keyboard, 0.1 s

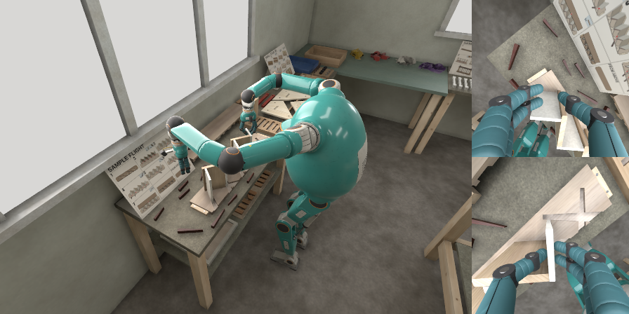R 66 886 1246, 3 100 2, 94 -4 34, 8, tips 0 -13 145, 12 13 147, -12 13 146. L -241 813 866, 0 100 -1, -38 1 92, 22, tips 0 20 145, 12 -19 146, -12 -19 146. Base. Camera 1064, 0 65 76, 100 1 0

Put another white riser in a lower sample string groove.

R> z8 thumb 0 -3 0 index 0 2 0 middle 0 2 0
